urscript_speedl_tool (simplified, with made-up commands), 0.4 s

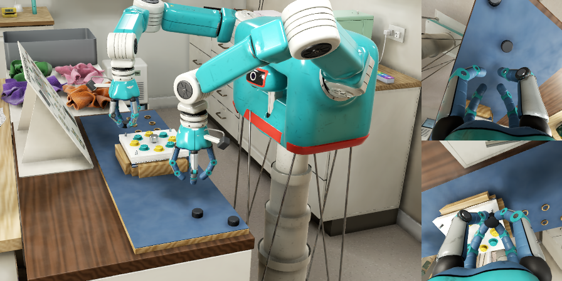R -219 546 1417, 1 100 1, 68 -1 73, 18, tips 0 -15 122, 15 0 122, 0 16 122, -16 0 122. L -26 565 1141, 0 100 0, 8 0 -100, 32, tips 0 23 123, 22 0 123, 0 -22 123, -22 0 123. Base. Camera 656, 1 39 92, 100 -3 0

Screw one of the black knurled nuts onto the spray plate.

right: speedl(in_tool([0.000, 0.000, 0.000, 0.00, 0.00, 0.00]), a=5)
right: rq_move(249)
right: set_thumb([0.000, 0.000, 0.000])
right: set_index([0.000, 0.000, 0.000])
right: set_middle([0.000, 0.000, 0.000])
right: set_ring([0.000, 0.000, 0.000])
left: speedl(in_tool([0.018, 0.121, 0.033, 0.00, -0.01, -0.37]), a=5)
left: rq_move(187)
left: set_thumb([0.000, 0.000, 0.000])
left: set_index([0.000, 0.000, 0.000])
left: set_middle([0.000, 0.000, 0.000])
left: set_ring([0.000, 0.000, 0.000])
set_base([0.000, 0.000, 0.000])
